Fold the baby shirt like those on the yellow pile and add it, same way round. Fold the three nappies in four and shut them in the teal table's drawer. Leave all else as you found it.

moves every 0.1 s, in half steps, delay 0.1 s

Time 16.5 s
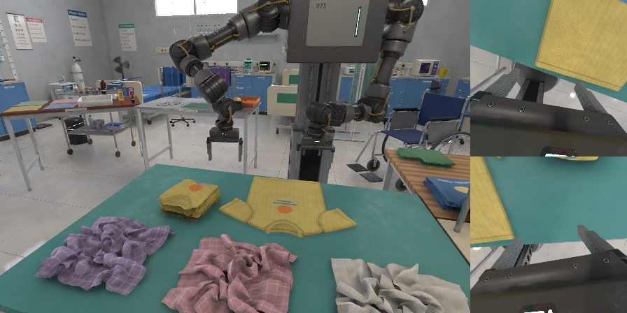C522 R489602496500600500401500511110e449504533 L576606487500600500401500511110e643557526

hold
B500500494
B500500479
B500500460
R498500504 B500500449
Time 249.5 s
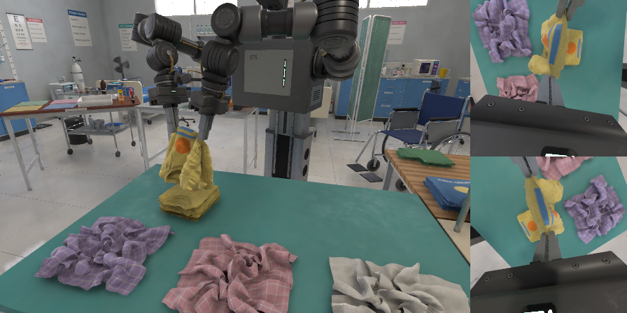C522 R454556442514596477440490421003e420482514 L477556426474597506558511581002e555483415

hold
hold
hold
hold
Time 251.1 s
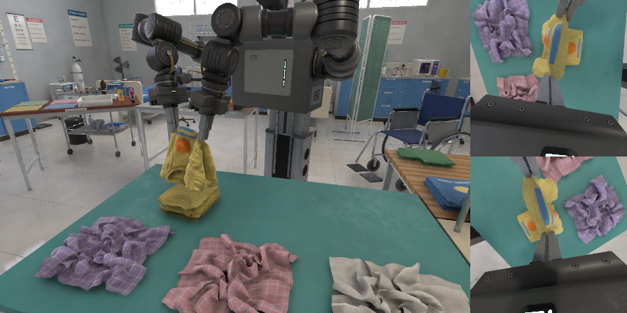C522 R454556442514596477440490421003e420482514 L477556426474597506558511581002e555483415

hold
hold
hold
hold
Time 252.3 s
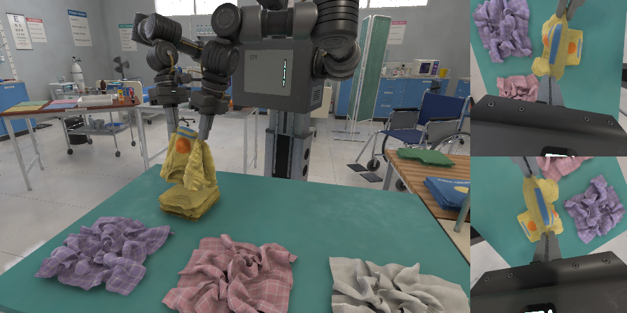C522 R454556442514596477440490421003e420482514 L477556426474597506558511581002e555483415

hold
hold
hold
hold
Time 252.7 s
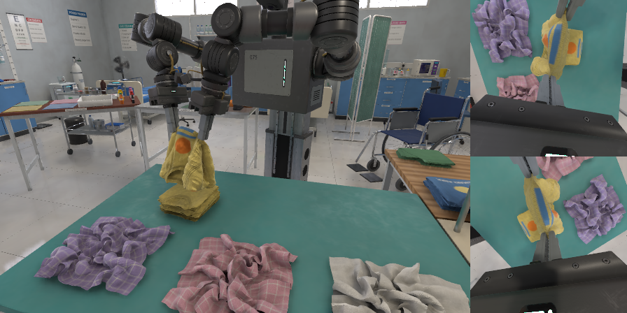C522 R454556442514596477440490421003e420482514 L477556426474597506558511581002e555483415

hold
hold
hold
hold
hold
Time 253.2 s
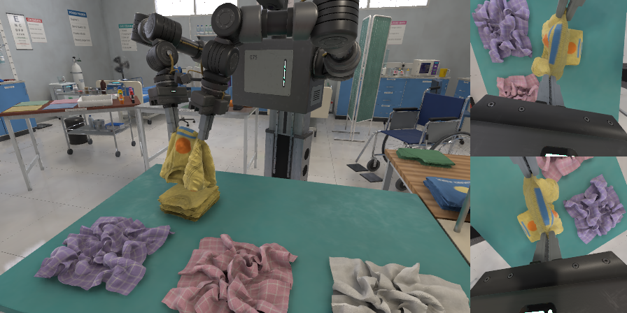C522 R454556442514596477440490421003e420482514 L477556426474597506558511581002e555483415

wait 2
R493502495499496501500 L495502497500496500500
R485504489499494501500 L488504492497494500500
R475506482500492503500 L481506490497490500500
R470508479498490504500 L477508489497488500500
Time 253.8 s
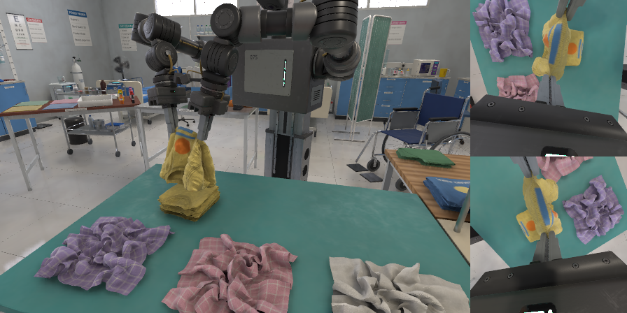C522 R453557442513596477441489420003e420482514 L476557425474597505557511582002e554484415

R469510477497488505500 L472510487497486500500
R467512476496486504500 L473512484494486500500
R466514477497486505500 L472514487494486500500
R466516477497488505500 L474516489496486501500
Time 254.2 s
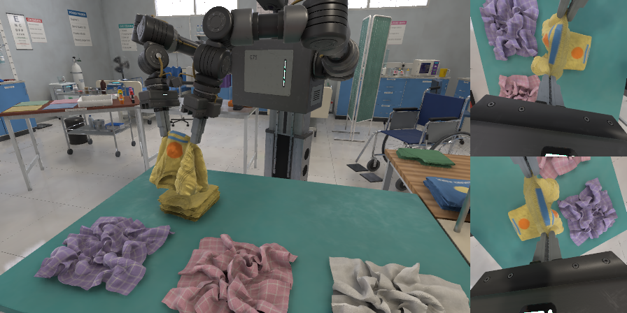C522 R447558437513596477447487416003e421483512 L471558423474597501550513586002e549485417

R470516479497490505500 L477516489496488501500
R474516480497490503500 L479516489496488501500
R482516486497492503500 L485516492496492501500
R488518492497494503500 L490518495496494501500
